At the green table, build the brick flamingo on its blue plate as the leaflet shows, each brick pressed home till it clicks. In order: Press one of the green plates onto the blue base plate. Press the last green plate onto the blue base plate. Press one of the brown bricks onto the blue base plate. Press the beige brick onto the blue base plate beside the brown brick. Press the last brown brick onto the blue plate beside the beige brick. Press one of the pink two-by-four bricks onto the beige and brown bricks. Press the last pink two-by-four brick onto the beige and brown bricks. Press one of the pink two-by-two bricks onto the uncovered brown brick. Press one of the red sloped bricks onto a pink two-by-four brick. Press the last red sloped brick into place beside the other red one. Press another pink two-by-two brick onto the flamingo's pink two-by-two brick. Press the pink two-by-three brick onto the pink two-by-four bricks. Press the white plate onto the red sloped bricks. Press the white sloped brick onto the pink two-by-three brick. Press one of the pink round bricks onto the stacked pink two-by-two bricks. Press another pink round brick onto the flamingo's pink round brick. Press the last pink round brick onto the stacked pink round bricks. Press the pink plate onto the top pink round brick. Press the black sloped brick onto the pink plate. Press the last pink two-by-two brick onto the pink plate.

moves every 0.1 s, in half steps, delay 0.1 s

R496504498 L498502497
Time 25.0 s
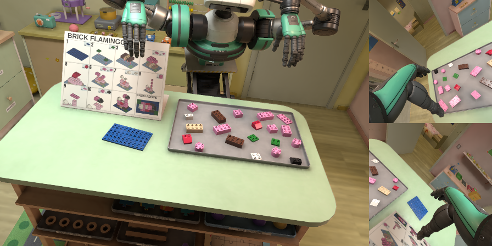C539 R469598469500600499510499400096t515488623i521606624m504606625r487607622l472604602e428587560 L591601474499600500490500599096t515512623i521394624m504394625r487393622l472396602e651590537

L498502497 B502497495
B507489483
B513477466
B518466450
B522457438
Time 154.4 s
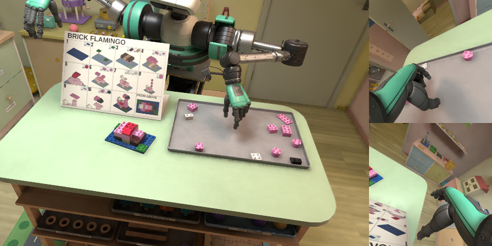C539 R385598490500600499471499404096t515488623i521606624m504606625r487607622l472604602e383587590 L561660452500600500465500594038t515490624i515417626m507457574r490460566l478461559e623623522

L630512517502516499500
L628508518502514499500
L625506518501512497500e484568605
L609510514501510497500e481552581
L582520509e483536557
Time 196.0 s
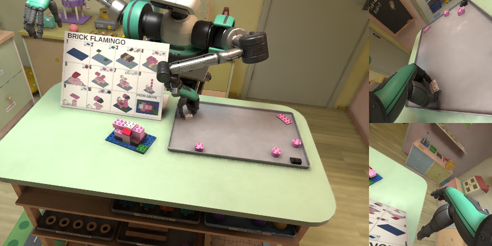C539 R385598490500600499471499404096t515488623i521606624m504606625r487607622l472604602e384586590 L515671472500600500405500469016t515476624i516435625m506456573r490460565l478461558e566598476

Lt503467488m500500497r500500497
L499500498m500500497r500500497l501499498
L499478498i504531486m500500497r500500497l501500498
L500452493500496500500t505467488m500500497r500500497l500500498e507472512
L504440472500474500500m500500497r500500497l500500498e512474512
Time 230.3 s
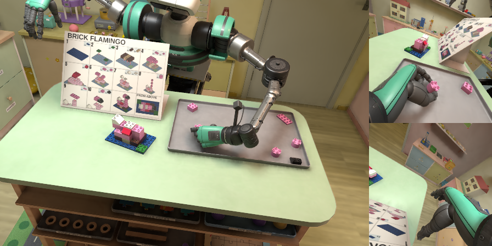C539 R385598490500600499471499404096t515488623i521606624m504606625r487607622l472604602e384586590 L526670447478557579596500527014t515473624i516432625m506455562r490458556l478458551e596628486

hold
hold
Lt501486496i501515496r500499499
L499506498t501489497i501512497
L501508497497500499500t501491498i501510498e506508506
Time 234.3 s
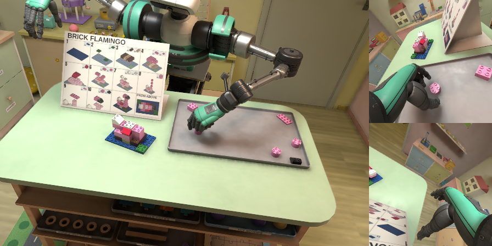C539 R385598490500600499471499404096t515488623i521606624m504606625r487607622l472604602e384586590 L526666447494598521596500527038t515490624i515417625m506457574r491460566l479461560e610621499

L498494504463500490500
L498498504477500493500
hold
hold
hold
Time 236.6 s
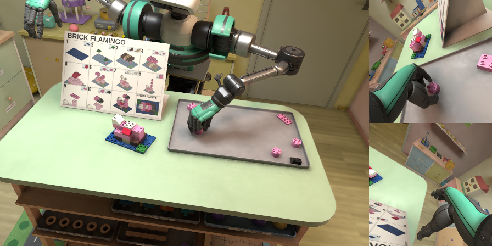C539 R385598490500600499471499404096t515488623i521606624m504606625r487607622l472604602e384586590 L525670448500600500596500527021t515479624i515430626m506457574r491460566l478461560e614621503

Lt500496500i500506500
Lt500499500i500504500
Lt501493499i501507498r500500499l500500499
Lt501486497i502514496m500500497r500500497l500500497
Lt502480495i503518494l501500497
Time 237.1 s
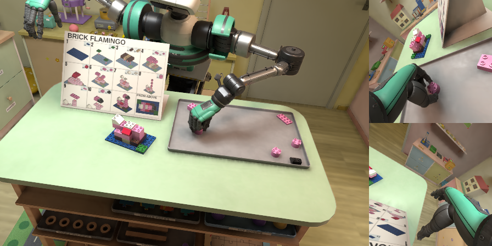C539 R385598490500600499471499404096t515488623i521606624m504606625r487607622l472604602e384586590 L525670448500600500596500527016t515477625i515435626m506457573r491460565l478461559e614621503

Lm500500497r499500497
L499500498t501480495i502519494m500500497r499500497l501499498
L499484498m500500497r500500497l501500498
L495464496500498500500t502480495m500500497r500500497l500500498
L469454488500488500500i503519494m500500497r500499497l500500498e486482481
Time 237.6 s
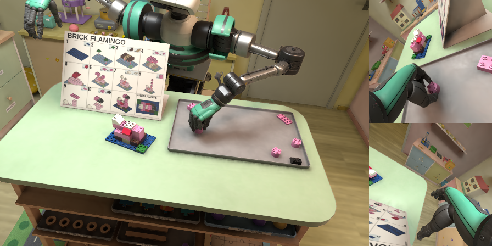C539 R385598490500600499471499404096t515488623i521606624m504606625r487607622l472604602e384586590 L524666448500600500596500527015t515476624i515435626m506457568r490460560l479460555e613620503

L438456479500478500500e468476459
L411464469500468500500m500500497r500499497l500499498
L398470466500462500500
L395464465500460500500
L398454466498460501500m500499498r500499499l500499499
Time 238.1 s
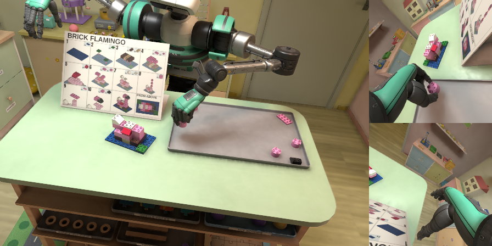C539 R385598490500600499471499404096t515488623i521606624m504606625r487607622l472604602e384586590 L503655441500600501585499552015t515476624i515435626m507457564r490459557l478459552e599615488

L400450467498462501500
L400452467498462501500
L398466466498460501500e395456458
L399482468498462501500
L418502473497468499500
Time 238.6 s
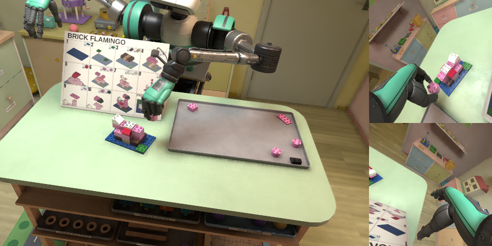C539 R385598490500600499471499404096t515488623i521606624m504606625r487607622l472604602e384586590 L477645433500600500563500578016t515476624i515435626m507456563r490458556l478458551e574606476

L441516480500478500500
L471516487500488500500
hold
L501504497
L499504498
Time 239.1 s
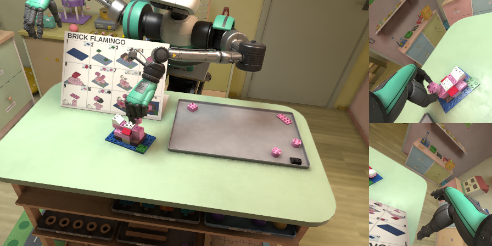C539 R385598490500600499471499404096t515488623i521606624m504606625r487607622l472604602e384586590 L470646431500600500554500584016t515476624i515435626m507456563r490458556l478458551e565606474

hold
hold
hold
L499516498
L500530500
L502538499500498500500
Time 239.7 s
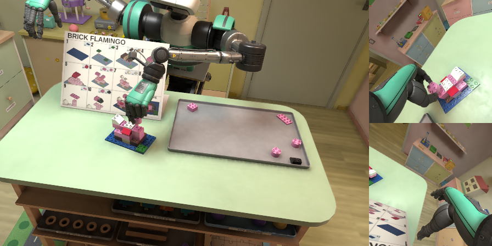C539 R385598491500600499471499404096t515488623i521606624m504606625r487607622l472604602e384586590 L469648431500600500554500584016t515476624i515435626m507456563r490458556l478458551e565607474

L501534497
L499522498
L497512499t501480495m500499500r499499499
L497510499
L497512499
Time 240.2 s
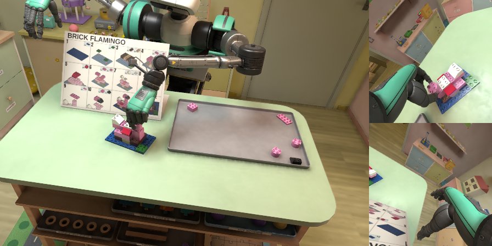C539 R385598490500600499471499404096t515488623i521606624m504606625r487607622l472604602e384586590 L469653431500600500554500584016t515476624i515435626m507455562r490457556l478458551e565609473

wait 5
L499504498t501490498i502510497
L499502498t501500500i500501500
Lt500501500i500499500
L500502500500506500500t500501500i500499500
L500502500500534500500t500502500i500498500
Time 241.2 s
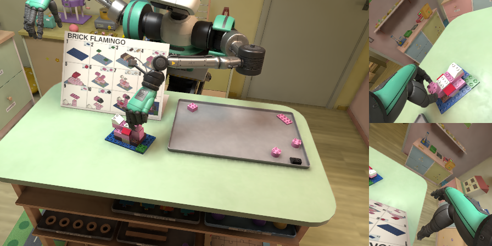C539 R385598490500600499471499404096t515488623i521606624m504606625r487607622l472604602e384586590 L469654431500600500554500584019t514478625i515433626m507455563r490457556l478458551e565609473

L502498499502564499500t500502500i500498500e525510503
L502480496501582502500t500506500i500492500m500501504r500501504l501502502
L501464497501580502500t500503500i500494500m500502507l500501503
L498470497501552502500t500501500m500502507r500502507l501502506
L497490499500522500500m500500506
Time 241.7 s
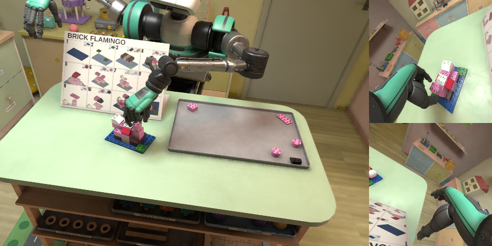C539 R385598490500600499471499404096t515488623i521606624m504606625r487607622l472604602e384586590 L469648431500600500591500542026t514482625i515426626m507456568r490458559l478460554e567612473

L501502497m500500505r500499503l500500503
Lr500500502l500500502
Lr500500502
hold
Lt500496500i500505500r500501501l501500501
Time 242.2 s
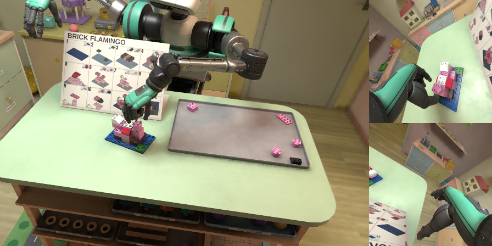C539 R385598490500600499471499404096t515488623i521606624m504606625r487607622l472604602e384586590 L469648431500600500592500539026t514481625i515425626m507457574r490459565l478461559e567613473

L498504497t500491500i500511500
L497504495t501487500i501514500
Lt501488500i501508500
Lt500495499i501507499
L499504498t500495500
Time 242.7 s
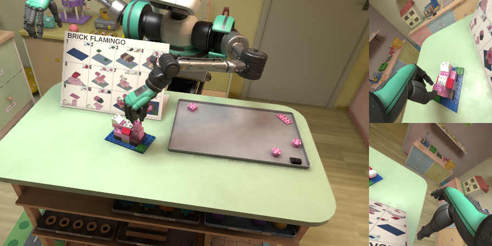C539 R385598490500600499471499404096t515488623i521606624m504606625r487607622l472604602e384586590 L469648431500600500592500539004t515467624i516439626m507457574r490460566l479461560e567613473

Lt500498499i501506499
L499506498t500499500i500501500
Lt500499500i500501500
Lt500494499i500504499m500500499r500500499l500500499
Lt500499500i499500500m499500500r500500501l500500499
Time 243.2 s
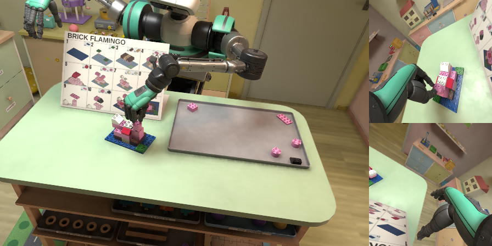C539 R385598490500600499471499404096t515488623i521606624m504606625r487607622l472604602e384586590 L469648431500600500592500539000t515464624i516444625m507457574r490460566l479461559e567613473

Li500498500r500500501l500500501
Lm500500501l500500501
hold
hold
L501510497
L501518497
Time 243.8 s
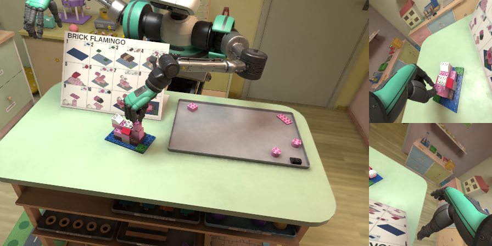C539 R385598490500600499471499404096t515488623i521606624m504606625r487607622l472604602e384586590 L469648431500600500592500539000t515464624i516443625m506457574r490460566l478461560e567613473

L501522497
L501522497
L501528497t500499500
L501534497t500495498i500503499m500500499r500500498l501500499e505500501
L501530497t501492498i501506498m500500497r500500497l501500497
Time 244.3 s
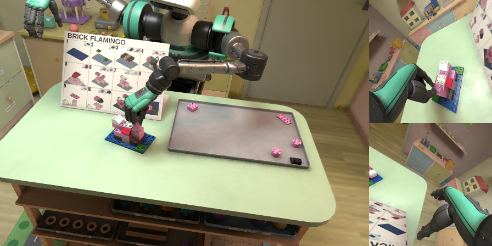C539 R385598491500600499471499404096t515488623i521606624m504606625r487607622l472604602e384586590 L469650431499600499592501539000t515464624i516443625m506457574r490460566l478461560e567614473

Lr500500497
Lm500500497r500500497l501500497
Lm500500497r500500497l501500497
L497526495t501496499m500500497r500500497
L497512495t500505502i499495502m500501503r500500502l500500502
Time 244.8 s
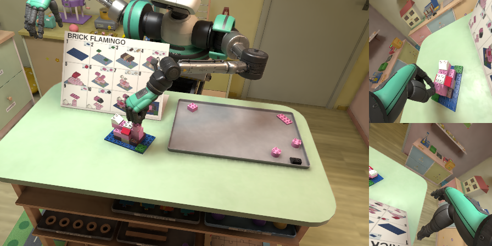C539 R385598491500600499471499404096t515488623i521606624m504606625r487607622l472604602e384586590 L470650431500600499592501539000t515460623i517447623m506457570r490460561l479461555e567613473

L495498496t500506502
L496494498t500506502l500501503
L499496498t500505501i499497501m500499502r500500502l500500502
Lt500501500
Lt500499500r500499502l500500501
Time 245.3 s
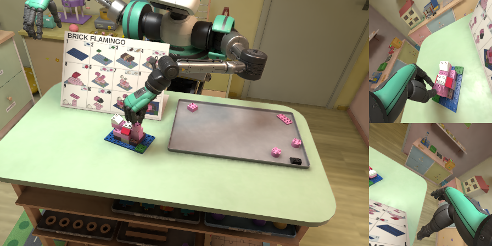C539 R385598490500600499471499404096t515488623i521606624m504606625r487607622l472604602e384586590 L469649431500600500592500539002t515466625i516442625m506457574r490460565l479461559e567613473

Ll500500501
hold
hold
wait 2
L511492498500502500500t500505500i499495500
L528480497t500510500i499490500
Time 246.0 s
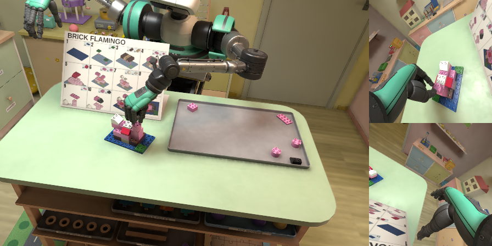C539 R385598490500600499471499404096t515488623i521606624m504606625r487607622l472604602e384586590 L469649431500600500592500539001t515465625i516442626m506457574r490460566l479461560e568613473

L566482493500506500500t500515500i499485500
L600494491500510500500t500517500i500483500
L623506491502512499500t500516500i500485500e591510531
L628508491502512499500e592508540
L628516491502512499500e584512543
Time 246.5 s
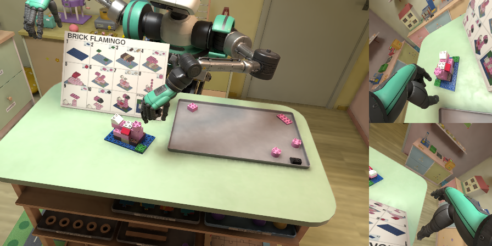C539 R385598490500600499471499404096t515488623i521606624m504606625r487607622l472604602e384586590 L491646430500600499595500532035t515487625i515419626m506456574r490460566l479461560e586615480

L626520492502512499500e581514549
L626530492502512499500i500499500e572516550
L625530490502512499500e567514553
L625534490502512499500e560512553
L625538490502512499500e552512551
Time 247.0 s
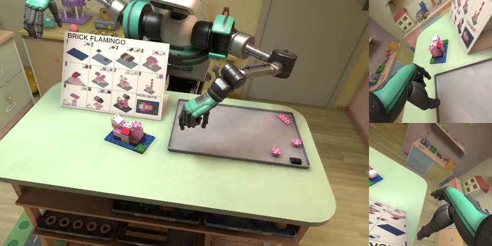C539 R385598491500600499471499404096t515488623i521606624m504606625r487607622l472604602e384586590 L524651428500600499598500522039t515490625i515417626m506456574r490460566l479461560e604619492

L623536491502512499500e542508547
L623532491502510499500
L624530493502510499500
L625530490502512499500
L625522490500512500500
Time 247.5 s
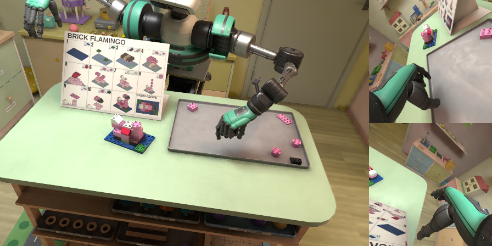C539 R385598491500600499471499404096t515488623i521606624m504606625r487607622l472604602e384586590 L556659426500600500599500513039t515490625i515417626m506456574r490460566l479461560e612621502

L625516490500512500500
L625508490502512499500
L619506491502512499500
L595514491502510499500
L566524493
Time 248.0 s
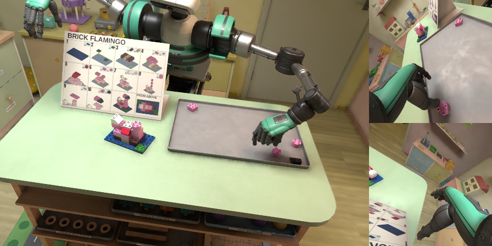C539 R385598490500600499471499404096t515488623i521606624m504606625r487607622l472604602e384586590 L588662425499600500600501502039t515490625i515417626m506456574r490460566l479461560e613621502

L532520495
L510510497499502498500
hold
hold
hold
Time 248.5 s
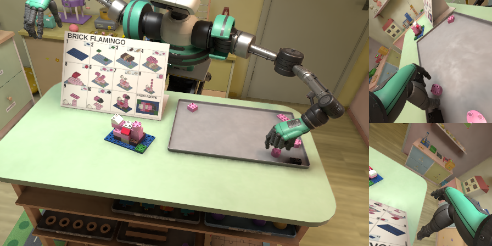C539 R385598490500600499471499404096t515488623i521606624m504606625r487607622l472604602e384586590 L594664424500600500600500500039t515490625i515417626m506456574r490460566l479461560e612622501

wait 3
L501502497
hold
hold
L499502498
hold
Lt500499500i500502500
L500506496t500497500i500504500
L500512496i500504500
L500522496t500497500i500505500
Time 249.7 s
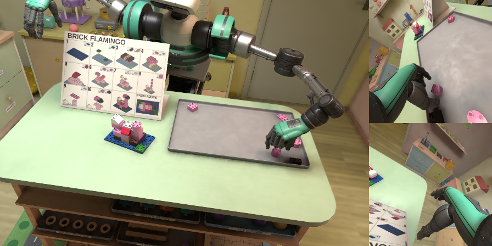C539 R385598490500600499471499404096t515488623i521606624m504606625r487607622l472604602e384586590 L594665424500600500600500500035t515488625i515420626m506456574r490460566l479461560e612622501

L501530497t500497500i500505500
L499528498t500497500i500506500e505496504
L499522498t500496500i500506500
Lt500496500i500506500
Lt500495500i500506500
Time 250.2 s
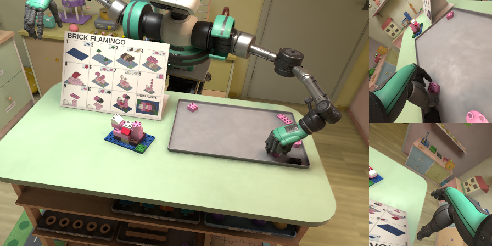C539 R385598490500600499471499404096t515488623i521606624m504606625r487607622l472604602e384586590 L594670424500600500600500500026t515483625i515429626m506457574r490460566l479461560e612622501

Lt500495500i500506500
Lt500494500i500507500
Lt500494500i500507500
Lt500498499i500503499
Lt500491498i501509497m500500499r500500499l500500499
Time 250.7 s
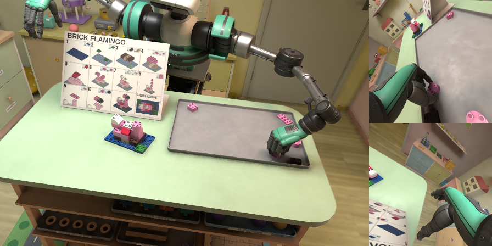C539 R385598490500600499471499404096t515488623i521606624m504606625r487607622l472604602e384586590 L594670424500600500600500500018t515478625i515435626m506457574r490460566l479461560e612622501

Lt501484496i502515495m500500497r500500497l501500497
Lt502479495i503519494
Lm500500497r500500497l501499497
L501500497m500500497r500500497
L501478497m500500497r500500497l500500498
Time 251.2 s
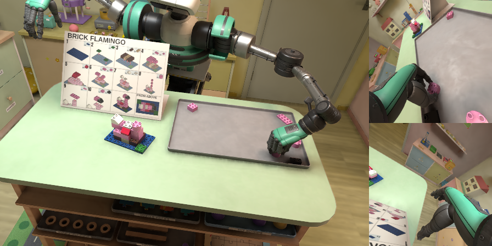C539 R385598490500600499471499404096t515488623i521606624m504606625r487607622l472604602e384586590 L594670424500600500600500500016t515477625i515437626m507456570r490460562l479460556e612622501

L492456498m500500497r500500497l500500498
L454452502500496500500
L413464503502492499500m500500497r500499497l500499498
L384482505502490499500
L372492505500488500500m500500497r500499498l500499498
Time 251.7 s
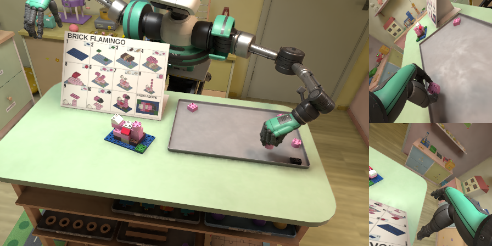C539 R385598491500600499471499404096t515488623i521606624m504606625r487607622l472604602e384586590 L579660424500600500600500504016t515477625i515436626m507456566r490459558l479460553e613621502

L368494505500488500500
L366490506500488500500m500499498r499499499l500499499e492494491
L366484506498488501500e485490479
L369478507498488501500e479490473
L372476505501488502500r500499499e469492465
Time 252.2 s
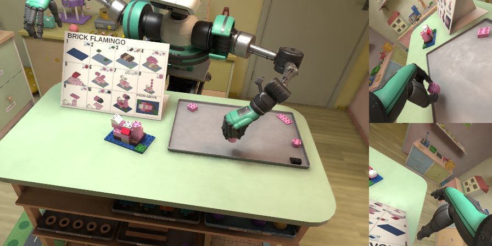C539 R385599490500600499471499404096t515488623i521606624m504606625r487607622l472604602e384586590 L545656426501600500599499515017t515477625i515436626m507455563r490458557l478458551e609620497

L372470505499488503500e466488462
L370472506498488501500
L370474506500488500500
L369474504500488500500
L370478506498488501500e433478454
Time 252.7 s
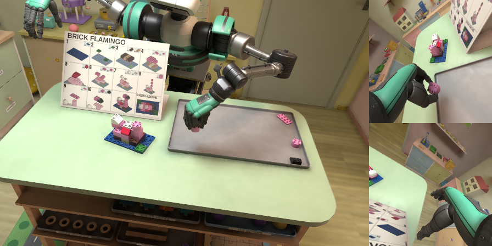C539 R385598490500600499471499404096t515488623i521606624m504606625r487607622l472604602e384586590 L512648428501600500597499525017t515477625i515436626m507455563r490457556l478458551e596617485

L370484506498488501500e427476457
L370490506499488503500e420476460
L370500506501488502500e412480462
L374504504500490500500
L397512504498492501500
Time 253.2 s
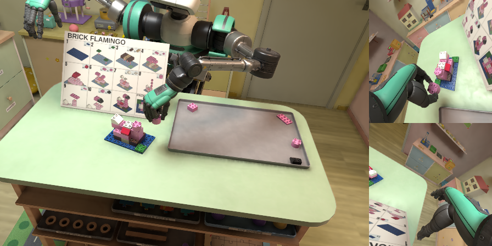C539 R385598490500600499471499404096t515488623i521606624m504606625r487607622l472604602e384586590 L478645430500600501594499535017t515477625i515436626m507455563r490457556l478458551e574612475

L426518501498494501500
L464516498
L487508498500498500500
hold
hold
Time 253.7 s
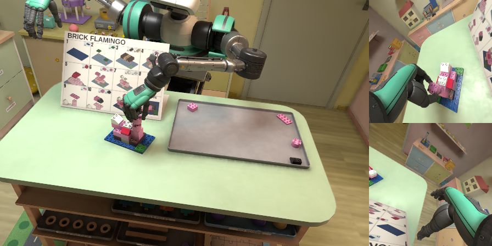C539 R385598490500600499471499404096t515488623i521606624m504606625r487607622l472604602e384586590 L468647431500600500593500538017t515477625i515436626m507455563r490457556l478458551e566612473

L501504497
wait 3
L498508501500498500500
L497512502
L497516499
L499516498
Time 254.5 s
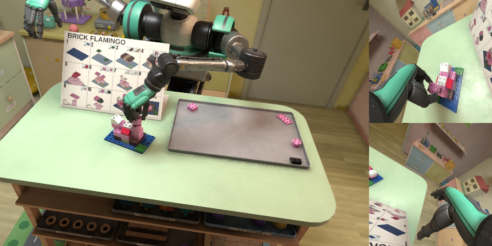C539 R385598490500600499471499404096t515488623i521606624m504606625r487607622l472604602e384586590 L468648431500600500592500538017t515477625i515436626m507455563r490457556l478458551e566613473

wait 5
Lt501490498i502510497
L499502498t500501500i500501500
Li500499500
L501502497t500501500i500499500
L502502499t500501500i500498500
L502498499t500502500i500498500
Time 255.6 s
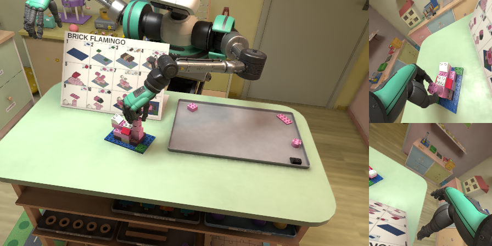C539 R385598490500600499471499404096t515488623i521606624m504606625r487607622l472604602e384586590 L468649431500600500592500538020t515479625i515434626m507455563r490457556l478458551e566613473

L502480499t500506500i500490500m500501504r500500503l501502502
L501462497t500503500m500502507r500501504l501502503e499474503
L499470498t500499500i500495500m500501507r500503505l500502505
L499490498t500498500m499500506r500502505l500501504
Lr500501505
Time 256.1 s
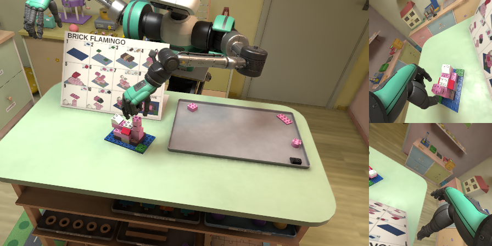C539 R385598491500600499471499404096t515488623i521606624m504606625r487607622l472604602e384586590 L469643431500600500592500538026t515482625i515425626m507457570r490460561l478461555e566610473

Lm500500503r500499503l501500502
Lr500500502
Ll500500502
Lt500496500i500505500r500500501
Lt500491500i500510500
L500504496t500488500i501514500
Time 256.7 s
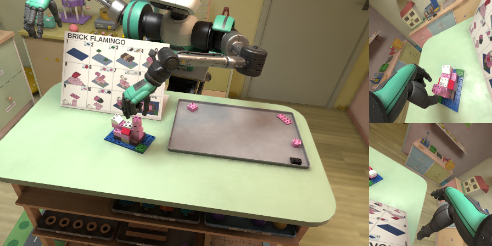C539 R385598490500600499471499404096t515488623i521606624m504606625r487607622l472604602e384586590 L469643431500600500592500538022t515479625i515428626m507457574r490460566l478461559e566610473

Lt500488500i500508500
Lt500495499i500508499
L501504497t500495499
L501506497t500498499i501505499
Lt500494499i501507498m500500497r500500497l501499498
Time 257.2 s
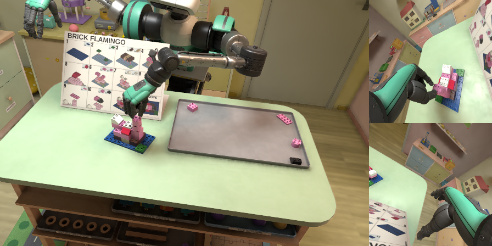C539 R385598490500600499471499404096t515488623i521606624m504606625r487607622l472604602e384586590 L469643431500600500592500538002t515466624i516442625m507457574r490460566l478461559e566610473

Lt500499500i500499500m499500500r500501500l501500500
L499504498t500499500i500502500r500500501
Lt500501501i500497501m500500502
Lt500499500i500501500m501500500
Lt500500501i500497501
hold
Lm499500500
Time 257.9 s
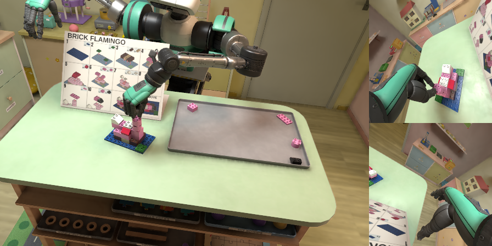C539 R385598490500600499471499404096t515488623i521606624m504606625r487607622l472604602e384586590 L469643431500600500592500538000t515464625i516442626m506457574r490460566l479461559e566610473

L499504498
L499510498
L501518497
L501520497
L501524497
L502530496t500501500i499500500
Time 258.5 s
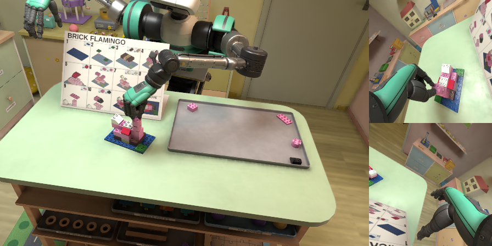C539 R385598491500600499471499404096t515488623i521606624m504606625r487607622l472604602e384586590 L468645431500600499592501538000t515464625i516442626m506457574r490460566l479461559e566611473

L501532495
Li499499500
L502532496
Lt501501500
hold
L502528496t501501500
L502514496
